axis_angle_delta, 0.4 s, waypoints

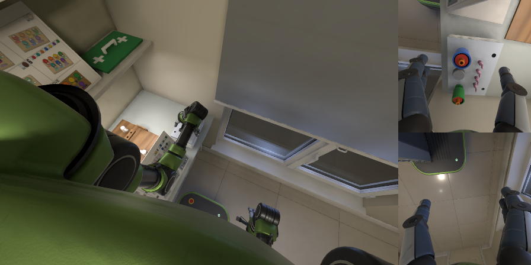R 152 -220 70, 11 0 -99, 99 0 11, 126, tips 0 -75 146, 12 74 147, -12 74 147. L 471 290 172, -2 2 -100, -5 100 2, 126, tips 0 75 145, 12 -74 147, -12 -74 146. Base. Head 25 62. Camera 89 27 991, 43 20 -88, 42 -91 0

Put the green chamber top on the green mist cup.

right position: 0.0 0.0 0.0; index: 0.0 0.0 0.0; middle: 0.0 0.0 0.0
left position: -1.2 8.8 3.5; rotation: 0.00 0.54 0.84 10.8; gripper: 10.7; thumb: 0.0 -1.3 0.0; index: 0.0 1.2 0.0; middle: 0.0 1.3 0.0
head: 0.1 0.0
